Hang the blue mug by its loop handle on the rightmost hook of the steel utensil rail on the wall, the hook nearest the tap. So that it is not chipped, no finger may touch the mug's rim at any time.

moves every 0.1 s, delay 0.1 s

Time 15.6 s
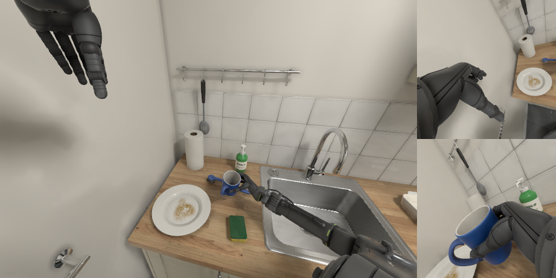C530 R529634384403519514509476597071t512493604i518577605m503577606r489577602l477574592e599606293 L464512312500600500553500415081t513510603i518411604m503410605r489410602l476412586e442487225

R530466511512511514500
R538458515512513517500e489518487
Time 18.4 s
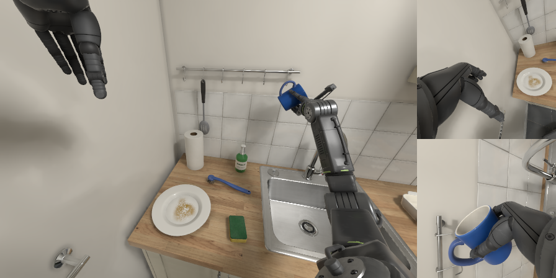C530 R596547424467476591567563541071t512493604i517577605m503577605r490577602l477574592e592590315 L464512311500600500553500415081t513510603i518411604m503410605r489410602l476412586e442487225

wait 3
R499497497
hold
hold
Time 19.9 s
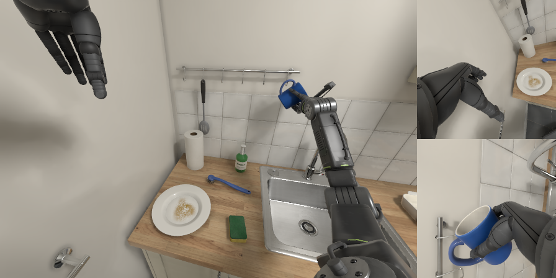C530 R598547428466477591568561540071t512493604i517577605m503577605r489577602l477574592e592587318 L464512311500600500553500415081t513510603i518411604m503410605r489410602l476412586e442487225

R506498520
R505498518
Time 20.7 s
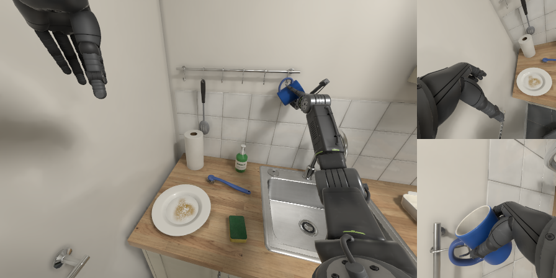C530 R601546439466477591568561540071t512493604i517577605m503577605r489577602l477574592e586578324 L464512311500600500553500415081t513510603i518411604m503410605r489410602l476412586e442487225

R494511499504500516500
R491514499504500519500e492514500
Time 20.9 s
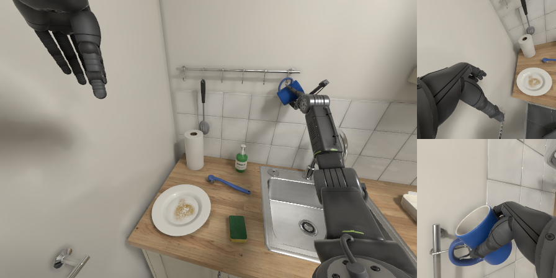C530 R601547440468475591566563541071t512493604i517577605m503577605r489577602l477574592e586579325 L464512311500600500553500415081t513510603i518411604m503410605r489410602l476412586e442487225

R489516499505500521500e491517499
R488517499505500520500
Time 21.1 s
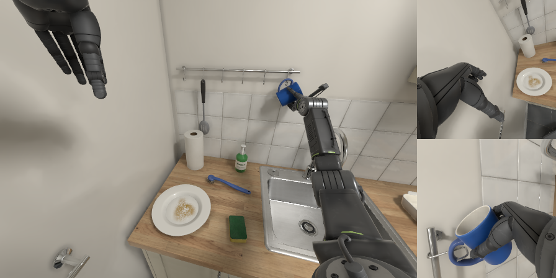C530 R600549440470470591560568542071t512493604i517577605m503577605r489577602l477574592e584581325 L464512311500600500553500415081t513510603i518411604m503410605r489410602l476412586e442487225

R489514498504500517500
R491511498503500512500
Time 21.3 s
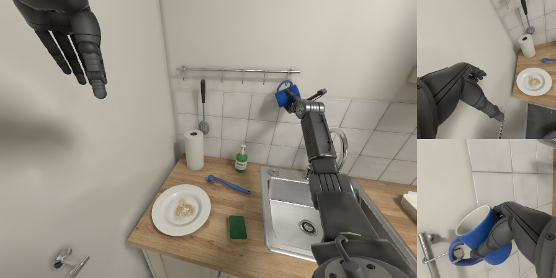C530 R598552440474464590552573544071t512493604i517577605m503577605r489577602l477574592e583584325 L464512311500600500553500415081t513510603i518411604m503410605r489410602l476412586e442487225

R494505497
R496501497501500504500
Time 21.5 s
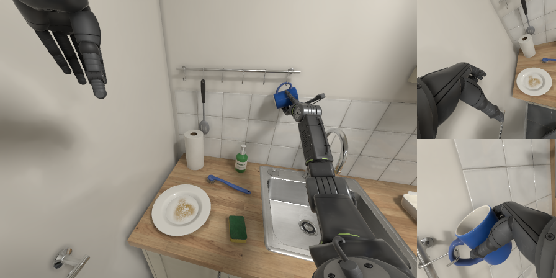C530 R597554440477461589546576545071t512493604i517577605m503577605r489577602l477574592e582586324 L464512311500600500553500415081t513510603i518411604m503410605r489410602l476412586e442487225

hold
hold
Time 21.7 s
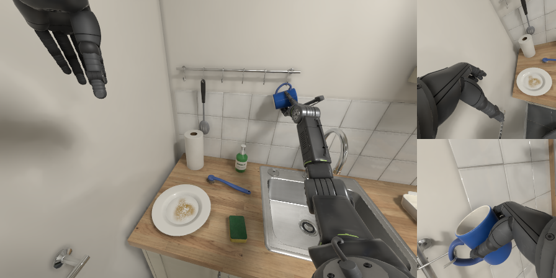C530 R596555440478460589544577546071t512493604i517577605m503577605r489577602l477574592e581587324 L464512311500600500553500415081t513510603i518411604m503410605r489410602l476412586e442487225

hold
R500499498t500524503i499482500m501491500r501495500
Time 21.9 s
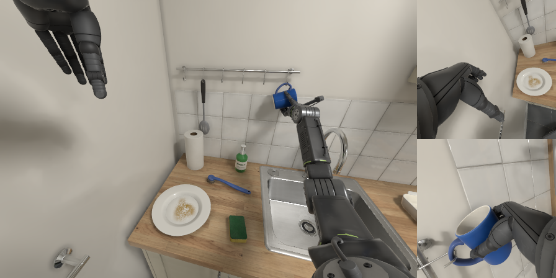C530 R596555440478460589543578546071t512493604i517577605m503577605r489577602l477573592e581587325 L464512311500600500553500415081t513510603i518411604m503410605r489410602l476412586e442487225

Rt500508502i500494501m500497500r500498500
Rt500499500i500501500m500501500r500501500l500501500
Ri500501500r500501500
Rt500499500i500502500m500502500r500502500l500502499
R499499498i500502500m500502500r500502500l500503499
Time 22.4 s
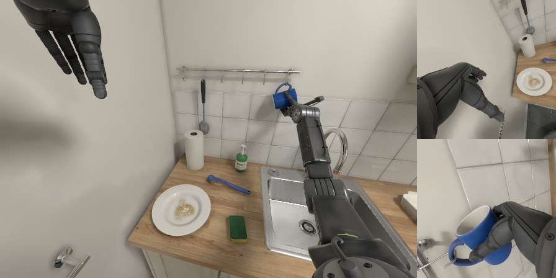C530 R596555440478460589543577546076t512489603i517579605m503578605r489578602l477574592e581587325 L464512311500600500553500415081t513510603i518411604m503410605r489410602l476412586e442487225

Rt501498499i500506500m500507500r500507500l500507497
Rt501493496i500512497m500513498r500511499l499515493
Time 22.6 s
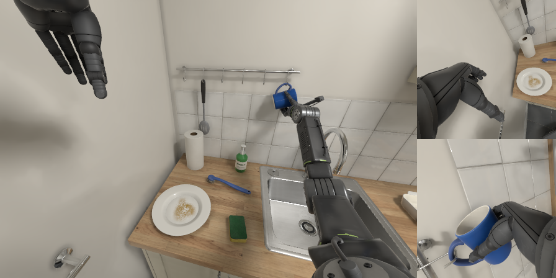C530 R596555440478460589543577546079t512488603i517580605m503580605r489579602l477574592e581587325 L464512311500600500553500415081t513510603i518411604m503410605r489410602l476412586e442487225

Rm500512498r500511498
Rt500498498r500508498
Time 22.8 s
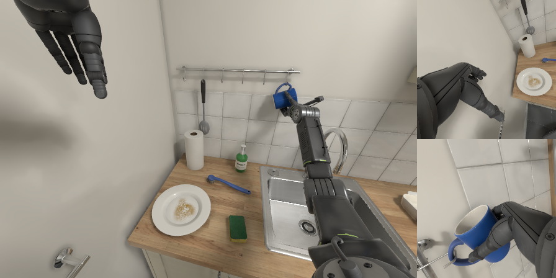C530 R596555440478460589543578546080t513486602i517587605m503586605r489586602l477580590e581587325 L464512312500600500553500415081t513510603i518411604m503410605r489410602l476412586e442487225

R500499496t500502501
R501501492t500503502l500503498
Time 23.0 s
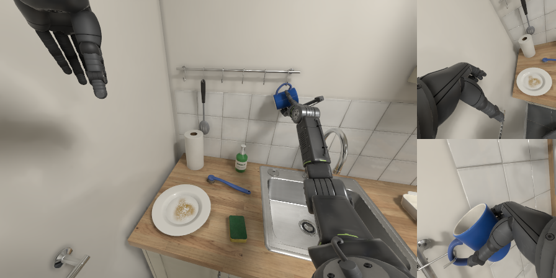C530 R596555440478460589543578546080t513483599i517592603m503593604r489592601l477588586e581587325 L464512311500600500553500415081t513510603i518411604m503410605r489410602l476412586e442487225

R502504486l500503498
R504508476l500503498
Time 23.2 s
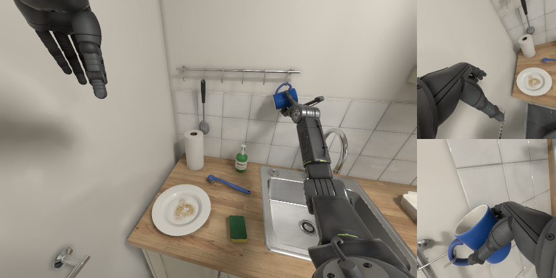C530 R596555440478460589543578546080t513485601i517592602m503593604r489593600l477589585e581588324 L464512311500600500553500415081t513510603i518411604m503410605r489410602l476412586e442487225

R505511466
R506514455e507538471
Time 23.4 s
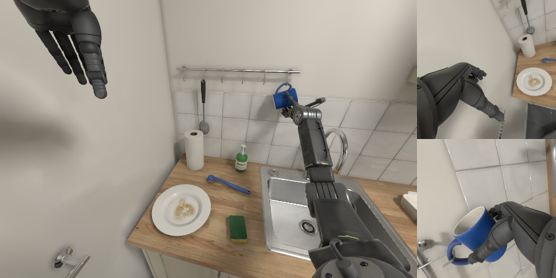C530 R597556437478460589543578546080t513485601i517592602m503593604r489594600l477591584e583590322 L464512311500600500553500415081t513510603i518411604m503410605r489410602l476412586e442487225

R506516446e504544466
R505515439
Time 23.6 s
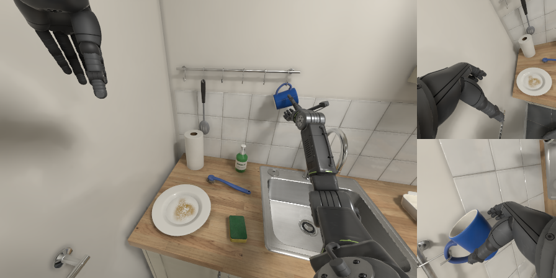C530 R598558432478460589543578546080t513486601i517592602m503593604r489594600l477592583e585595318 L464512311500600499553500415081t513510603i518411604m503410605r489410602l476412586e442487225

R503514436
R501510441
